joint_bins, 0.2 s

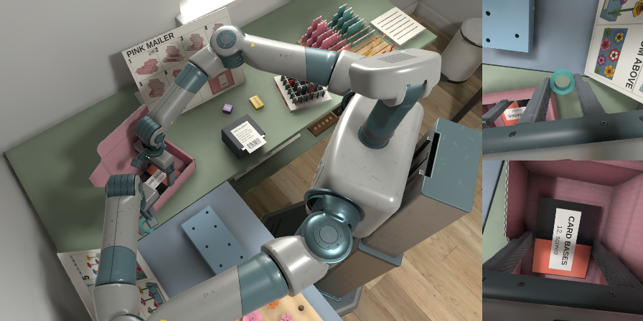R joints 88 1 -111 75 -86 61 -4, 626 120 20, 3 14 -99, 98 -21 0, 113. L joints 93 56 -98 117 -91 84 48, 533 305 132, 0 0 -100, 21 98 0, 44. Torso joints 683. Base. Camera 162 520 1185, 17 -44 -88, -91 -41 3

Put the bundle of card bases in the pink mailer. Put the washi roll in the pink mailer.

137 130 133 134 133 135 130 224 128 128 128 128 128 128 128 76 128 128 128 128
